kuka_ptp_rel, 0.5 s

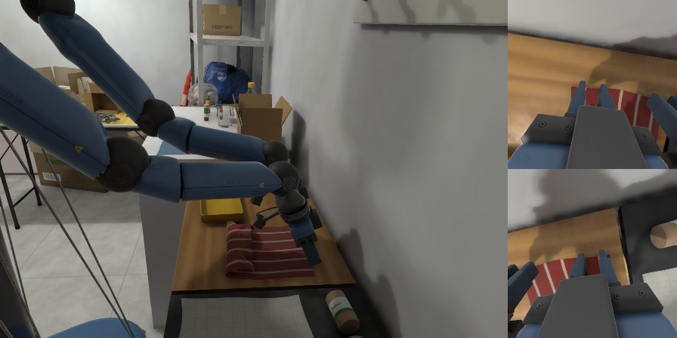R joints -15 38 47 -7 -62 17, 719 -71 36, 41 0 -91, 0 -100 0, 26. L joints -15 39 46 -7 -62 17, 719 65 35, 41 0 -91, -1 -100 -1, 26. Torso joints 702. Base. Camera 510 -699 540, 8 91 -40, 100 -7 4

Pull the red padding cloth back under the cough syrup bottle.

R: PTP_REL {A1 0.00, A2 0.04, A3 -0.41, A4 -0.20, A5 0.86, A6 0.15}
L: PTP_REL {A1 0.02, A2 0.43, A3 -1.05, A4 -0.15, A5 0.88, A6 0.10}
